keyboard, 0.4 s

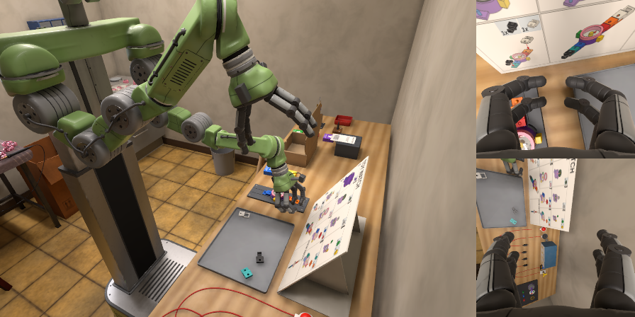R 65 262 498, 42 90 -9, 84 -42 -35, 126, tips 18 -74 147, 18 74 147, -18 74 147, -18 -74 147. L 173 696 744, 33 90 -27, -63 0 -77, 26, tips 18 21 131, 18 -21 131, -18 -21 131, -18 22 131. Base. Camera 748, -3 53 85, 100 5 0

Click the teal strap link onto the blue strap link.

R> a1 L> a31 r4 s91 k9 e14 l8 ring 0 -1 0
